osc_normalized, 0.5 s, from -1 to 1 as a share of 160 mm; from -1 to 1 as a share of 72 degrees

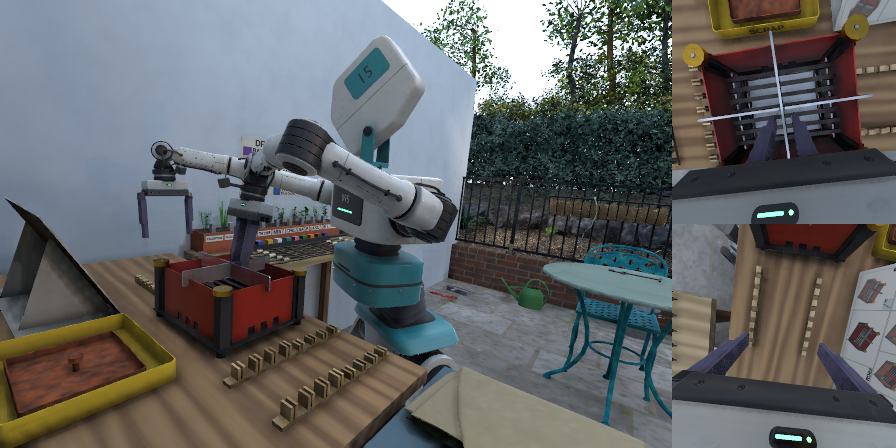R 611 -356 167, -7 12 -99, 87 50 0, 128. L 418 -37 145, 18 11 -98, 50 -86 0, 28. Base. Camera 500 822 387, -37 -92 -14, -93 36 7

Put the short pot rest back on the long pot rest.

[0.000, 0.000, 0.000, 0.000, 0.000, 0.000, -1.00, -0.124, 0.229, 0.248, -0.001, -0.001, -0.001, -0.06, 0.000, 0.000, 0.000]
